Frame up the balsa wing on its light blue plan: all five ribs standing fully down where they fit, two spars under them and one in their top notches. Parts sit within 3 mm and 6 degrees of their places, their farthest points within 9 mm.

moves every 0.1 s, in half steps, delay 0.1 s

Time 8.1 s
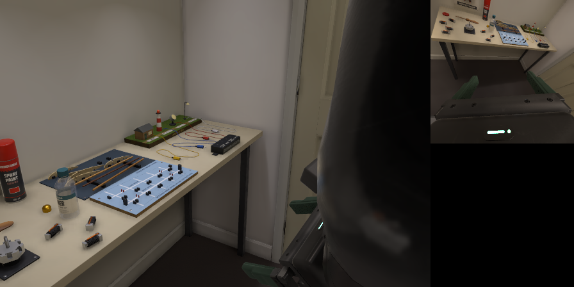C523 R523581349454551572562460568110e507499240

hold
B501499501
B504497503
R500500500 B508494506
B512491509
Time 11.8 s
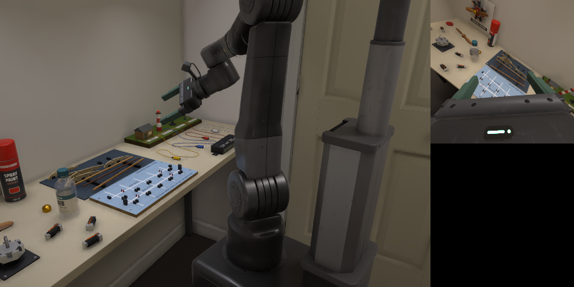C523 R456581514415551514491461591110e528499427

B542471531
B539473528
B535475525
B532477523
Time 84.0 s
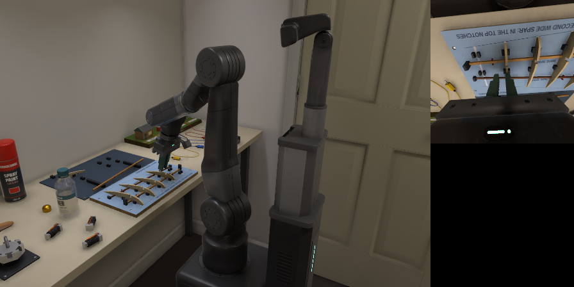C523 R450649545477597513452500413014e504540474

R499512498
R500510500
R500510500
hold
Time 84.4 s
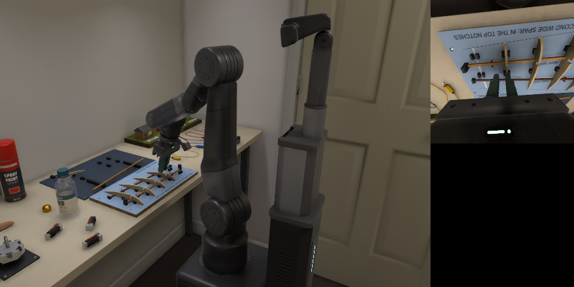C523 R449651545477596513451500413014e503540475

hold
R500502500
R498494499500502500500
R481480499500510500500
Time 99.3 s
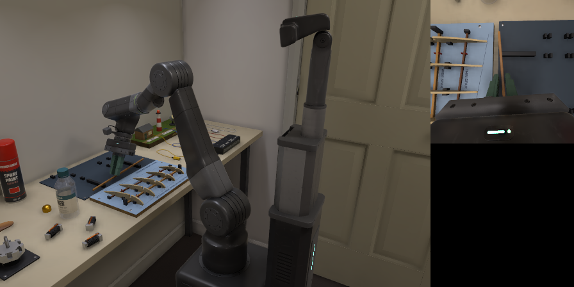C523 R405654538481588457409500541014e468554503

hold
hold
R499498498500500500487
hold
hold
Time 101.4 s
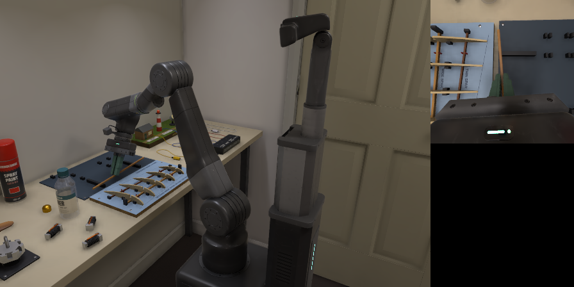C523 R405653538481588457409500541005e469553502

R565470462500506500500
R589482452500506500500
R601492444500506500500
R601498443500506500500
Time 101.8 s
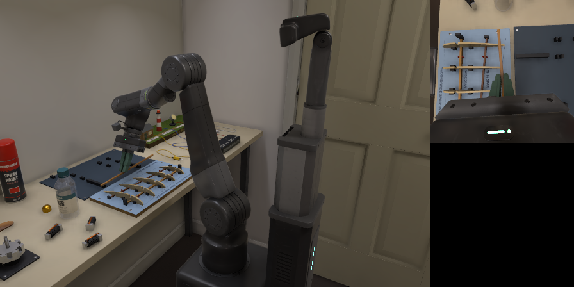C523 R421647529479588458410500544005e485545491

R592502447500506500500
R578506457499506498500
R554506469499504498500
R533506483
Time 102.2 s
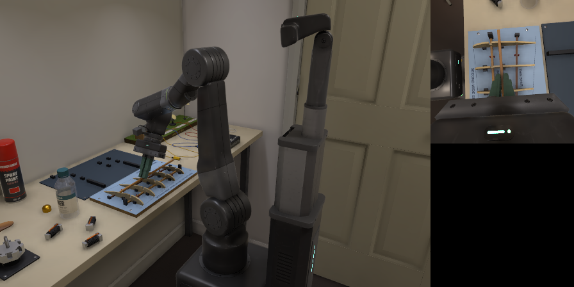C523 R438647520477588459412500548005e495541482

R514504492
hold
hold
hold
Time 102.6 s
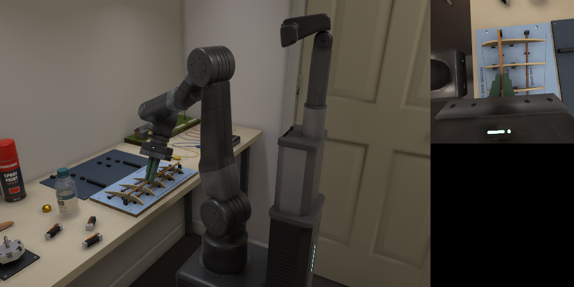C523 R442648517477588459413500549005e498541480

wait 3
R498500501
hold
R499500498
hold
hold
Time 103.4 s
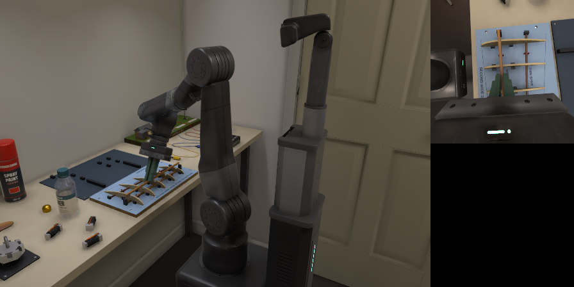C523 R441648517477588459413500549005e498541480

R502504499
R502508499
R500510500
R500510500
R500510500
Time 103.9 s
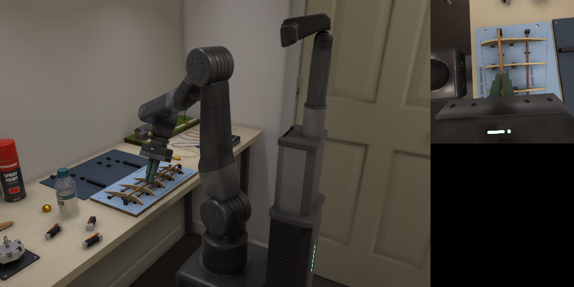C523 R442650518477588459413500549005e497541481

R499508498
R499508498
R502508499
R502506499
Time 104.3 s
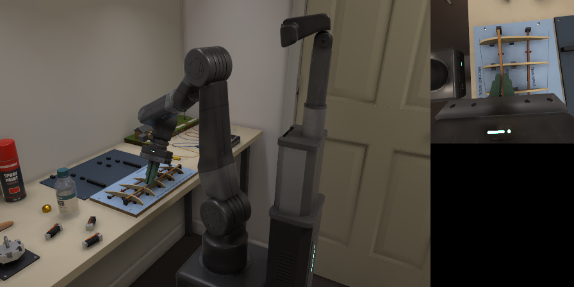C523 R442652517477588459413500549005e496541482

hold
hold
R500502500500500500510
R500500500500500500508
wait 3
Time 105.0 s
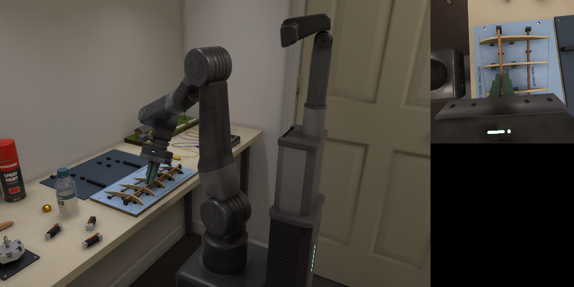C523 R442652518477588459413500549015e496541482

hold
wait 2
R501472498
R502440499
R509410504503500503500
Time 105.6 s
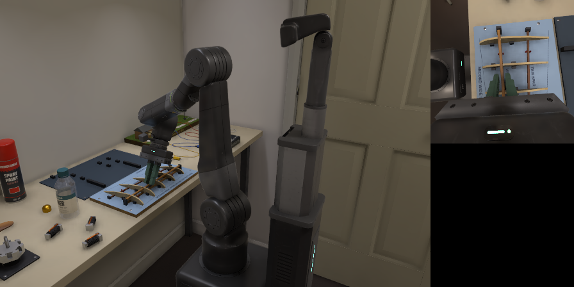C523 R442650518477588459413500549013e497541481

R517394510503500505540
R529386517504500509540
R537384523507500513540
R540384527508500516540
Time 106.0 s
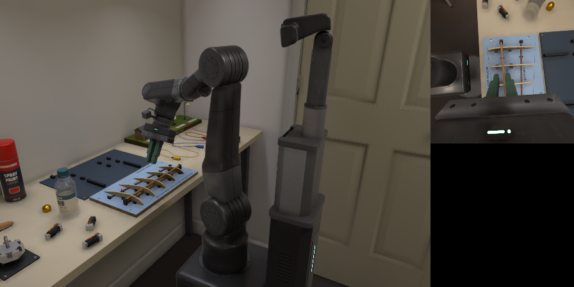C523 R446625521472588462413493549015e511539468

R540384527508500516540
R535390522505500513540
R527400516504500509540
R515430510503500505540
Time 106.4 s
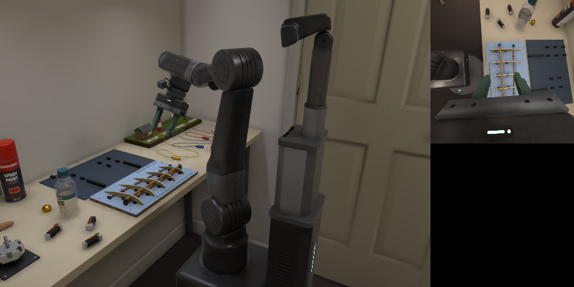C523 R454603525463587467414482548061e515540461

R507462504501500502527
R501486502
hold
R500500500500498500500
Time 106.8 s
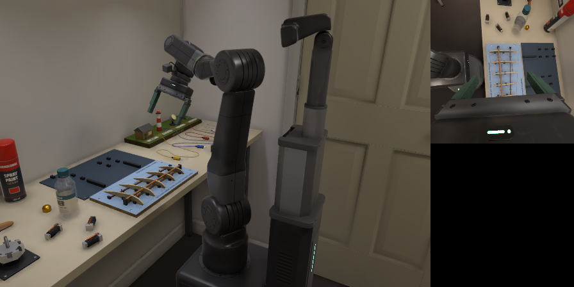C523 R456593527461586468415479548110e515540460

hold
hold
hold
hold
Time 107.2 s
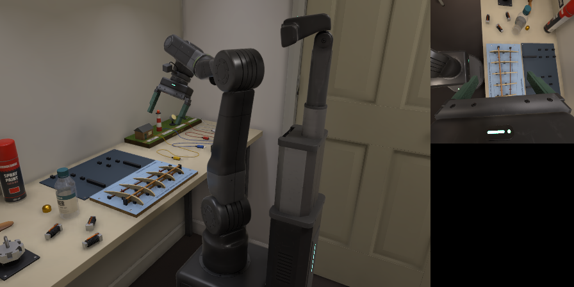C523 R456593527461586468414479548110e515540460

hold
hold
hold
hold
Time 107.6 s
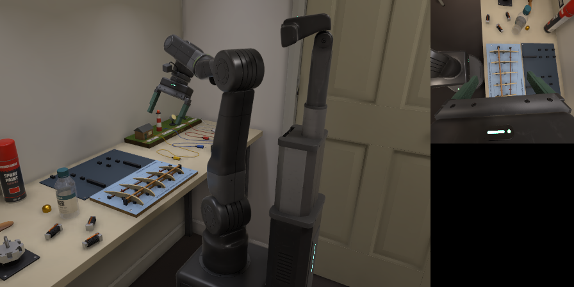C523 R456593527461586467414479548110e515540460

hold
hold
hold
hold
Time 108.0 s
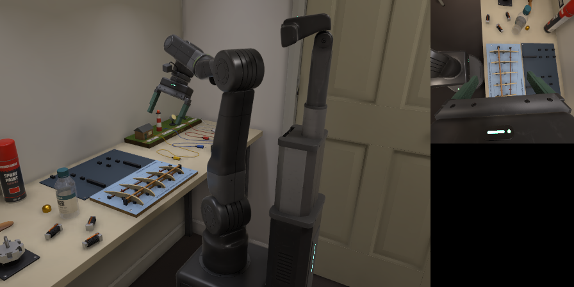C523 R456593527461586467414479548110e515540460

done
